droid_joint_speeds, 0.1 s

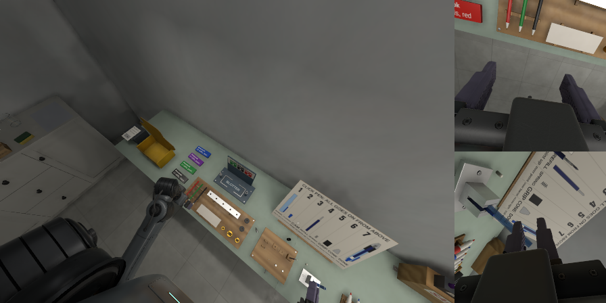R joints -36 45 -40 96 52 3 -95, 271 -364 128, 92 -7 -39, 32 71 62, 20. L joints -32 -4 10 132 15 -99 -25, 234 315 211, 0 0 -100, 0 -100 0, 94. Torso joints 693. Base. Camera 216 37 970, 42 28 -86, 55 -84 0

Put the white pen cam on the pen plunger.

[0.01, 0.05, 0.24, 0.31, -0.62, -0.74, 1.06, 0.79, 0.00, 0.00, 0.00, 0.00, 0.00, 0.00, 0.00, 0.00, 0.000, 0.000, 0.000, 0.00]
